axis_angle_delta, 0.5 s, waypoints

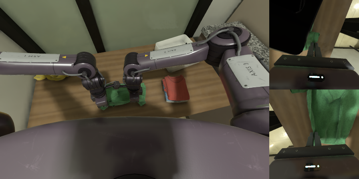R 345 6 60, -11 0 -99, 99 9 -11, 4. L 305 160 92, -14 -3 -99, -95 -26 15, 4. Base. Head 0 64. Camera 117 2 671, 43 0 -90, 0 -100 0

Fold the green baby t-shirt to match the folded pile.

right position: 1.4 0.0 1.2; rotation: -0.05 0.93 -0.36 4.2; gripper: 0.6
left position: 2.8 0.0 1.5; rotation: -0.08 0.45 -0.89 7.5; gripper: 0.5
base: 0.0 0.0 0.0
